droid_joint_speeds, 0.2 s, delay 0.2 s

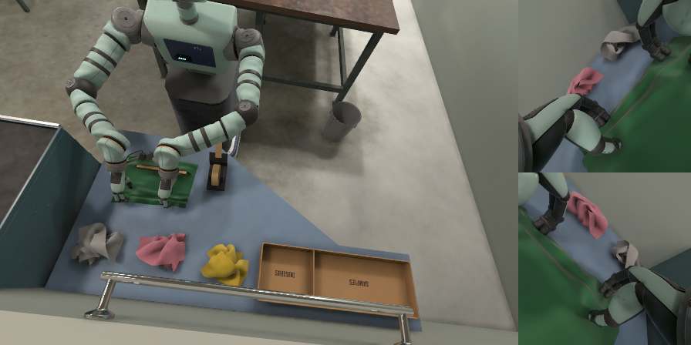R joints 80 41 -53 79 66 -85 77, 701 -128 13, 0 0 -100, 100 0 0, 31, tips 13 17 105, 18 61 105, 4 61 105. L joints 99 31 -80 69 74 -76 91, 696 22 13, 0 0 -100, -100 0 0, 33, tips 13 -16 105, 18 -62 105, 4 -61 105. Torso joints 118. Base. Camera 961 297 875, -44 5 -90, -12 99 11

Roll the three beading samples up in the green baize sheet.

[-0.01, 0.00, 0.00, 0.01, -0.01, 0.00, 0.01, 0.67, 0.002, 0.031, -0.003, 0.000, -0.014, -0.003, 0.000, -0.005, 0.000, 0.00, 0.01, 0.00, 0.03, 0.00, -0.01, 0.02, 0.68, 0.002, -0.034, -0.007, 0.001, 0.016, -0.003, 0.000, 0.011, -0.003, -0.001, 0.000, 0.000, 0.00]
